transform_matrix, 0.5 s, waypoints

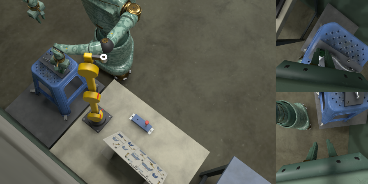R 430 -264 253, -1 11 -99, 100 2 0, 30. L 628 38 157, 23 6 -97, 26 -97 0, 16. Base. Camera 1072 799 1877, -33 -14 -93, -55 84 7
right matrix: -0.019 1.000 -0.007 0.430 0.994 0.020 0.111 -0.264 0.111 -0.005 -0.994 0.253; gripper: 0.030
left matrix: 0.938 0.262 0.225 0.628 0.255 -0.965 0.059 0.038 0.233 0.003 -0.973 0.157; gripper: 0.016
base: 0.000 0.000 0.000

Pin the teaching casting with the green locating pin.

left matrix: 0.938 0.262 0.226 0.627 0.255 -0.965 0.060 0.039 0.234 0.001 -0.972 0.163; gripper: 0.032
